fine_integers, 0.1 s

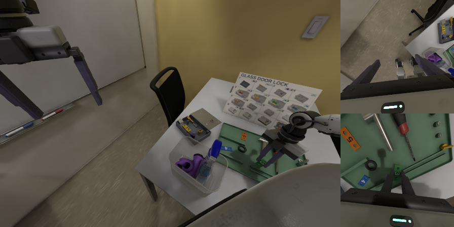R 196 -538 54, -8 14 -99, -100 0 8, 25. L 465 121 408, 0 0 -100, 0 -100 0, 128. Base. Head -23 43. Camera 146 -32 598, 67 -29 -68, -39 -92 0
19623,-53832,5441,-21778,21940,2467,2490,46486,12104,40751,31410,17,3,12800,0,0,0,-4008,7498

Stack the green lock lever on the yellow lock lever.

19610,-53854,7438,-21777,21954,2535,1591,46479,12106,40690,31408,19,4,12800,-2,-1,0,-4003,7497
